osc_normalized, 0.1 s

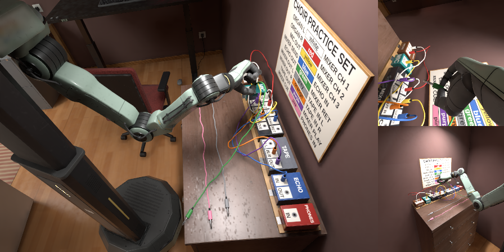R 367 -642 220, 32 -68 -65, 93 12 34, 0, tips 22 44 128, 25 69 130, 8 54 75, -13 52 68. Base. Camera -319 -712 797, 57 32 -76, 36 -92 -12

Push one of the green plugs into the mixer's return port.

[-0.029, -0.077, 0.027, -0.065, 0.018, 0.049, 1.00, 0.000, 0.000, 0.000, 0.000, 0.000, 0.000, 0.000, 0.000, 0.000, 0.000, 0.000, 0.000, 0.000, 0.000, 0.000]
